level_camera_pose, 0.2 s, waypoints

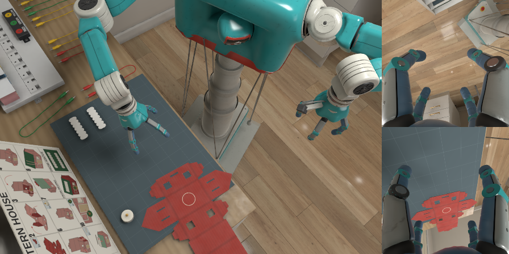R -105 868 444, 31 95 -7, 89 -32 -32, 126, tips 0 -73 123, 72 0 123, 0 72 123, -72 0 123. L 375 746 414, 0 100 0, -86 0 51, 88, tips 0 53 124, 48 0 123, 0 -49 124, -49 0 124. Base. Camera 1017, 3 88 47, 100 -4 0
R474717361531595493589468468126t500500500i500500500m500500500r500500500 L594686354500600500414500551088t500500500i500500500m500500500r500500500 B500500500

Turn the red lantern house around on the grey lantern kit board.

R465726357541591490587458476126 L594686354500600500414500551083t500500499i496500500m500504500r504500500
